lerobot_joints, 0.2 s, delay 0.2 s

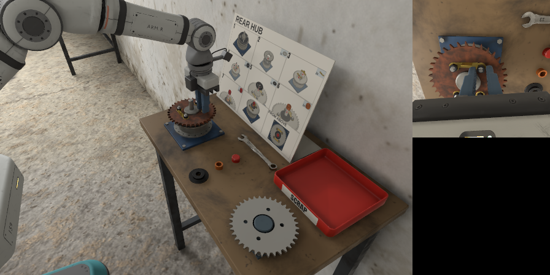R joints -9 50 64 0 66 -5, 735 110 97, 0 0 -100, 24 -97 0, 17. Torso joints 483. Base. Camera 498 -594 605, 25 72 -65, 93 -36 -4
{"j1.pos": -9.2, "j2.pos": 49.6, "j3.pos": 63.9, "j4.pos": 0.1, "j5.pos": 66.4, "j6.pos": -5.0, "grip.pos": 15, "t1.pos": 482.6, "forward.pos": 0.0, "left.pos": 0.0, "turn_left.pos": 0.0}

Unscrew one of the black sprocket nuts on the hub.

{"j1.pos": -9.0, "j2.pos": 50.1, "j3.pos": 63.1, "j4.pos": 0.1, "j5.pos": 66.9, "j6.pos": -55.7, "grip.pos": 9, "t1.pos": 482.6, "forward.pos": -0.1, "left.pos": 0.0, "turn_left.pos": 0.0}
